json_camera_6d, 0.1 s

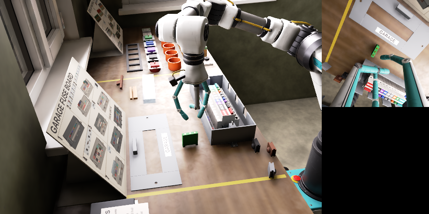R 107 36 943, 7 83 56, -15 -54 82, 46, tips 0 39 171, 21 12 200, -21 12 200. Base. Camera 666, -6 -83 -56
{"arm": {"position": [0.107, 0.036, 0.943], "rotation": [-0.986, 0.142, -0.089, -0.153, -0.545, 0.824], "gripper": 0.046, "thumb": [0.000, 0.039, 0.171], "index": [0.021, 0.012, 0.200], "middle": [-0.021, 0.012, 0.200]}, "base": [0.000, 0.000, 0.000]}

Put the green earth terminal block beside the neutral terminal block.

{"arm": {"position": [0.097, 0.068, 0.930], "rotation": [-0.986, 0.136, -0.094, -0.153, -0.540, 0.827], "gripper": 0.046, "thumb": [0.000, 0.039, 0.171], "index": [0.022, 0.013, 0.200], "middle": [-0.021, 0.012, 0.200]}, "base": [0.000, 0.000, 0.000]}
